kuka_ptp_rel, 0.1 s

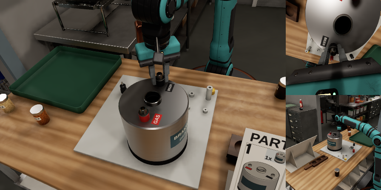R joints -1 4 83 0 93 133, 700 13 224, 0 0 -100, 74 -67 0, 27. Base. Camera 1112 295 652, -54 -47 -70, -57 82 -11

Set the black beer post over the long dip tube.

PTP_REL {A1 -0.06, A2 0.06, A3 -0.06, A4 -0.13, A5 0.19, A6 4.62}
GRIP(0.2)
